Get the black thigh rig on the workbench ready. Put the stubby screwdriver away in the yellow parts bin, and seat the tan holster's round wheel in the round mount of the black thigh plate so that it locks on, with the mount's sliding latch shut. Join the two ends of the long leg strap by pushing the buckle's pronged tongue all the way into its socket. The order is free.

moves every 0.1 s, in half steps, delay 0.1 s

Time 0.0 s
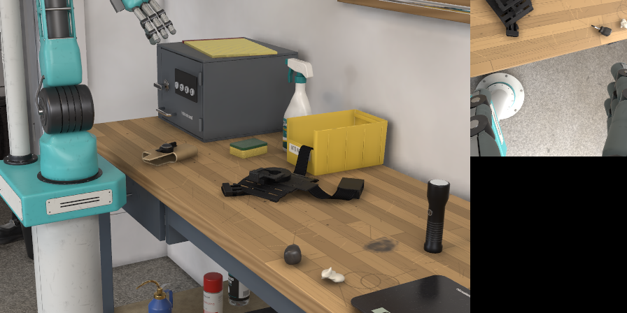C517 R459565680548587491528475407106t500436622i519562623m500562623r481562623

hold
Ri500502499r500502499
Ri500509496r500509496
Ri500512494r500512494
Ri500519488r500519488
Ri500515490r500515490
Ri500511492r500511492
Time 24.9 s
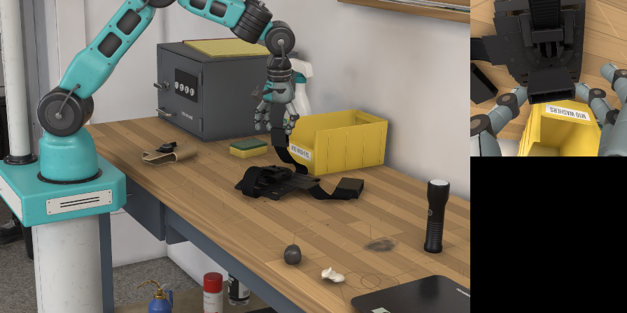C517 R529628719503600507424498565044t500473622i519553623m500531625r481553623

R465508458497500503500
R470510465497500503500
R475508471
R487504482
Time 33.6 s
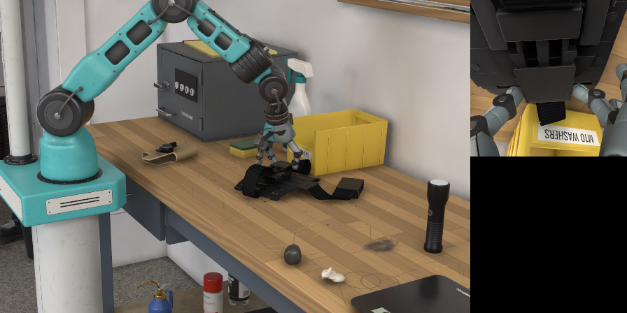C517 R534653727517596522421500562047t500468622i519566621m500529623r481565622

Rt500491500i500514492m500510500r500514492
Rt500495500i500512493m500507500r500514492
Ri500510493m500503500r500511492
Ri500507494r500508494
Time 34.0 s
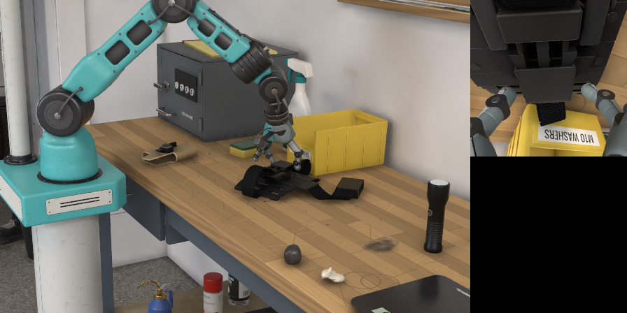C517 R534653727517596522421500562062t500461622i519580614m500538623r481581613

Ri500506495
Ri500504497
Ri500502499r500501499
R500500500499500501500i500501499
R499488499499502501500
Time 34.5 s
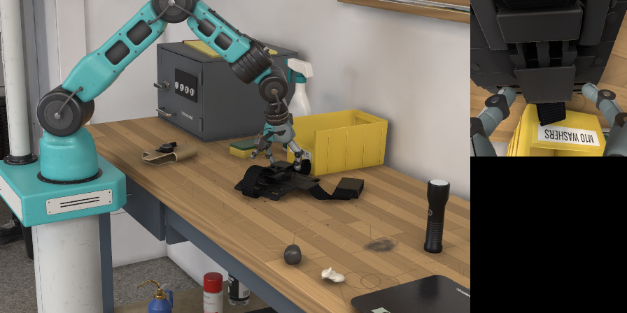C517 R534653727517596522421500562063t500461622i519586608m500538623r481586609

R499468499499504501500
R499460499499518501500i500503497r500502498
R497470497497542509500i500503497
R494486494496560513500
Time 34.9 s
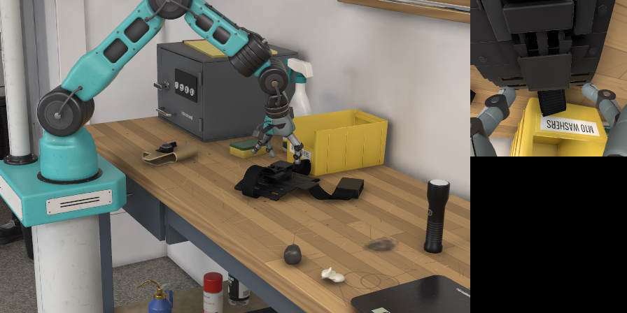C517 R534647727518597519428499569063t500461622i519584611m500538623r481585610

R494492494495568514500i500503497
R496494493495570514500
R497494494495570514500
R496496493495568514500
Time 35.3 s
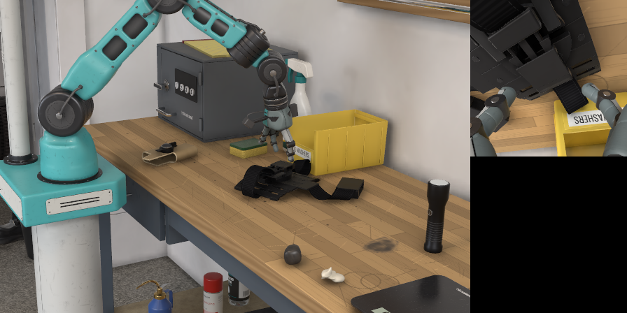C517 R532645725515599508470497595063t500461622i519583611m500538623r481585610

R496496493495568514500
R494496492495570514500
R496494493493570513500
R496494493495566511500
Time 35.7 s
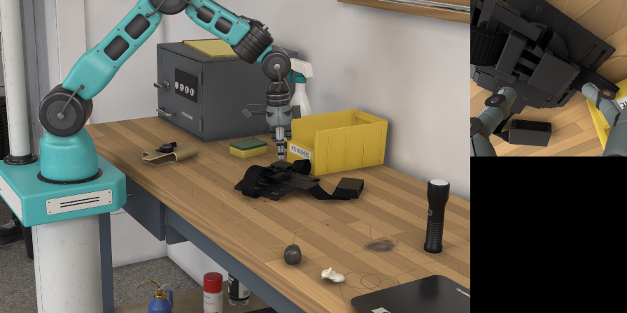C517 R531644724506600498521500598063t500461622i519583611m500538623r481585610

R497494492496564513500
R497496494497554511500
R499498496497538509500
R499500499499522504500
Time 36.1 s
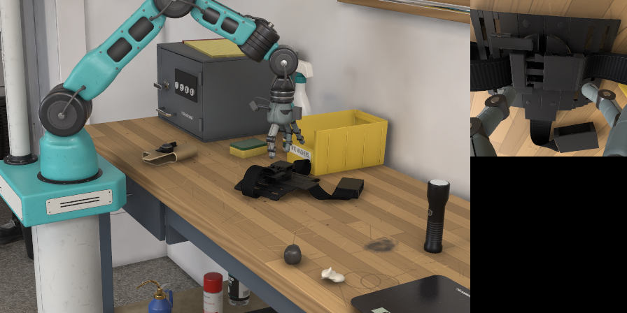C517 R530643722497600495559506580063t500461622i519583611m500538623r481585610

R500500500499510501500
hold
hold
hold
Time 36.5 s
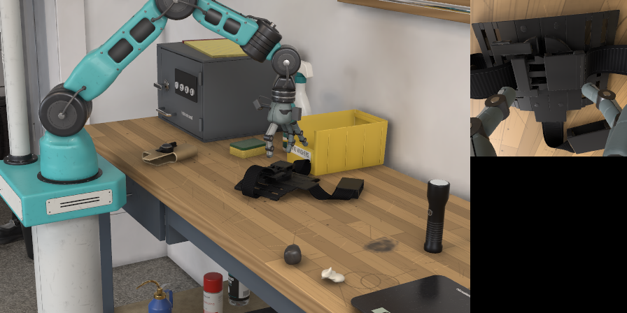C517 R530643722495600494564508576063t500461622i519583611m500538623r481585610

Rt500498501i500502498m500501501r500501499
Rt500492502i500497502m500507501r500496503
Rt500484502i500488508m500515502r500487509
Rt500482501i500485509m500517500r500482511
Rt500484499i500488506m500518498r500485507
Rt500488498i500494502m500511498r500492503
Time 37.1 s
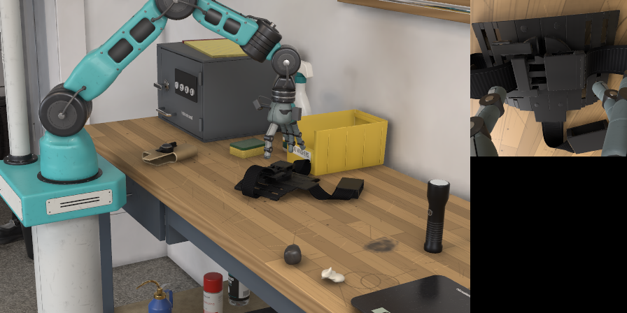C517 R530643722495600494564508576094t500445624i519568622m500554625r481568622

Ri500496501
hold
hold
R499506501500498500500t500503500i500496500m500496500r500497500
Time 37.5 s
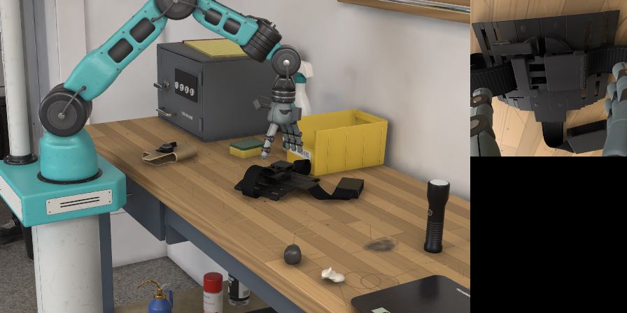C517 R530643722495600494564508576106t500436622i519563623m500562623r481563623

R496514504t500507500i500492500m500492500r500493500
R496516504500498500500t500510500i500490500m500490500r500490500
R499512501t500510499i500490500m500496500r500490500
R500512500t500506500i500496500m500496500r500496500
